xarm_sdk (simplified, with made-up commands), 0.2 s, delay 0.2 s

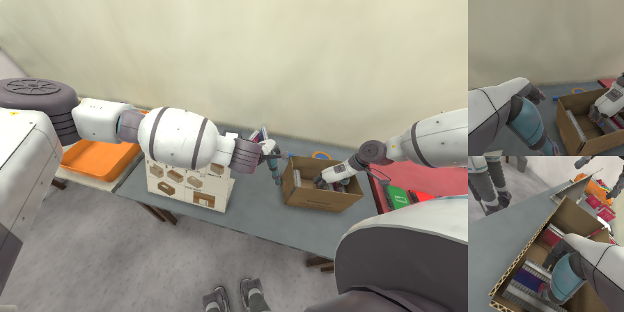R 343 -540 93, -7 -24 -97, 36 90 -25, 33, tips 21 31 152, 29 84 154, 6 86 154. L 428 -273 252, -19 -46 -87, -93 37 1, 119, tips 21 14 152, 30 -130 154, 6 -130 155. Base. Head -14 52. Camera 119 -18 769, 60 -15 -78, -25 -97 0
right.set_servo_cartesian([342.9, -539.7, 93.0, -165.4, 1.4, 158.8])
right.set_gripper_position(238)
right.move_thumb(21.4, 31.1, 152.3)
right.move_index(29.3, 84.2, 154.1)
right.move_middle(5.7, 85.5, 154.1)
left.set_servo_cartesian([427.5, -273.2, 252.5, 179.4, -30.0, -111.6])
left.set_gripper_position(850)
left.move_thumb(21.2, 13.7, 151.9)
left.move_index(30.2, -129.6, 153.6)
left.move_middle(5.9, -130.3, 155.0)
base.move(0.0, 0.0, 0.0)
head.move(-14.4, 51.7)

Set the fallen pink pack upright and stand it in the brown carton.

right.set_servo_cartesian([342.5, -540.2, 121.5, -165.4, 1.4, 158.8])
right.set_gripper_position(291)
right.move_thumb(20.4, 24.0, 153.3)
right.move_index(29.3, 84.9, 154.1)
right.move_middle(5.7, 85.4, 154.2)
left.set_servo_cartesian([427.3, -273.7, 252.4, 179.4, -30.0, -111.6])
left.move_thumb(21.2, 14.3, 151.4)
left.move_index(30.1, -129.7, 153.9)
left.move_middle(5.9, -130.5, 154.9)
base.move(-0.1, -0.1, 0.0)
head.move(-14.5, 51.7)
